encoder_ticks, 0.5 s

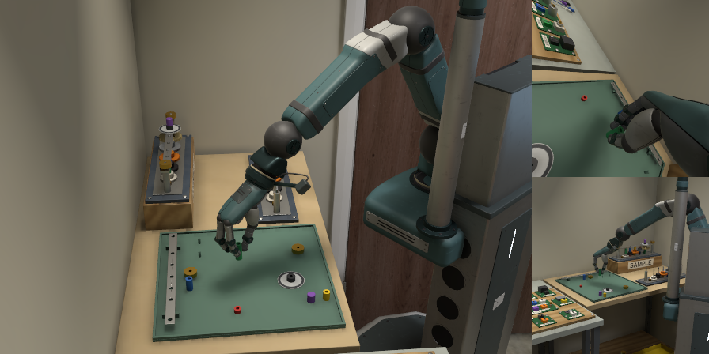R joints -81 21 104 18 0, 135 580 880, 0 1 -100, 16 99 1, 6, tips 16 35 124, 24 56 126, 7 56 126. Torso joints 470. Base. Camera -689 1231 1641, 65 -57 -49, -66 -75 0
1125,2285,3227,2254,2049,6,16,35,124,24,56,126,7,56,126,470,0,0,2048

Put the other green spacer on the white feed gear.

1241,2122,3413,2235,2048,0,15,40,123,24,52,125,7,53,124,470,0,0,2048
